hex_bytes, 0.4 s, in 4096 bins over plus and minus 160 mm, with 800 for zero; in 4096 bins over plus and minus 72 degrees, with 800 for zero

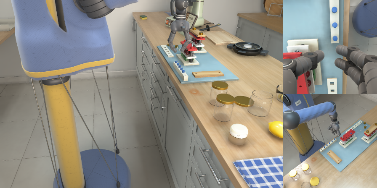R 228 474 1433, 1 100 1, -100 1 -4, 22, tips 0 -23 176, 15 21 178, -15 21 178. Base. Camera 1518, 0 48 87, 100 0 0

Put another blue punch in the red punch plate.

8A888DA07800800800DB9800800800800800800800800800800800800
